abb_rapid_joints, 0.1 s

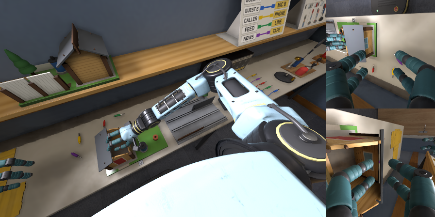R joints 83 30 -120 112 59 0 9, 356 108 908, 2 88 -47, -1 47 88, 25, tips 18 -20 131, 19 21 131, -19 20 131, -19 -19 131. L joints 103 103 -103 114 117 -84 -80, 345 366 1002, 0 -50 -87, 0 87 -50, 49, tips 19 33 131, 19 -33 131, -19 -33 131, -19 33 131. Torso joints 720. Base. Head -26 54. Camera 118 -30 1410, 52 -26 -81, -44 -90 0
T_ROB_R: MoveAbsJ [82.6,30.0,-119.7,111.7,59.0,0.2,9.3], vmax, fine, tool0;
T_ROB_R: g_MoveTo 25.1;
T_ROB_R: Set_thumb [18.3,-19.9,130.6];
T_ROB_R: Set_index [18.6,21.3,130.8];
T_ROB_R: Set_middle [-18.6,20.0,130.7];
T_ROB_R: Set_ring [-18.6,-19.5,131.1];
T_ROB_L: MoveAbsJ [102.5,102.5,-103.3,114.2,116.5,-84.2,-79.7], vmax, fine, tool0;
T_ROB_L: g_MoveTo 49.5;
T_ROB_L: Set_thumb [18.5,33.0,131.1];
T_ROB_L: Set_index [18.6,-32.7,131.2];
T_ROB_L: Set_middle [-18.6,-32.6,131.0];
T_ROB_L: Set_ring [-18.6,32.7,131.1];
Set_torso [719.6];
Set_base [0.0,0.0,0.0];
Set_head [-26.1,54.4];

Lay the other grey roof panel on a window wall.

T_ROB_R: MoveAbsJ [89.6,40.0,-124.0,120.5,61.4,-1.9,11.7], vmax, fine, tool0;
T_ROB_R: g_MoveTo 26.6;
T_ROB_R: Set_thumb [18.3,-21.7,130.5];
T_ROB_R: Set_middle [-18.6,21.3,131.1];
T_ROB_R: Set_ring [-18.6,-21.0,131.1];
T_ROB_L: MoveAbsJ [102.6,102.5,-103.3,114.3,116.5,-84.2,-79.6], vmax, fine, tool0;
T_ROB_L: g_MoveTo 49.9;
T_ROB_L: Set_thumb [18.4,32.7,131.1];
T_ROB_L: Set_index [18.6,-32.6,131.2];
T_ROB_L: Set_ring [-18.6,32.9,131.2];
Set_base [-0.1,0.1,0.0];
